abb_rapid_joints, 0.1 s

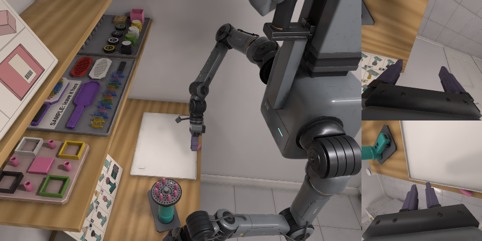R joints 49 77 -100 115 -25 0 -64, 292 -272 96, 10 53 -84, -3 -84 -54, 23. L joints -5 0 6 120 5 -86 -10, 478 301 204, 47 6 -88, -2 100 6, 94. Torso joints 723. Base. Camera 515 698 1175, -11 -73 -67, -99 12 4
T_ROB_R: MoveAbsJ [48.6,77.4,-100.3,114.7,-24.9,0.0,-64.3], vmax, fine, tool0;
T_ROB_R: g_MoveTo 22.6;
T_ROB_L: MoveAbsJ [-5.1,-0.1,5.8,119.7,4.5,-85.9,-10.2], vmax, fine, tool0;
T_ROB_L: g_MoveTo 94.0;
Set_torso [723.0];
Set_base [0.0,0.0,0.0];

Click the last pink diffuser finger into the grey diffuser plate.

T_ROB_R: MoveAbsJ [53.0,76.2,-104.9,117.4,-35.1,-17.2,-54.0], vmax, fine, tool0;
T_ROB_L: MoveAbsJ [-5.1,0.0,5.8,119.8,4.5,-86.1,-10.1], vmax, fine, tool0;
Set_torso [722.1];
Set_base [-0.1,-0.1,0.0];
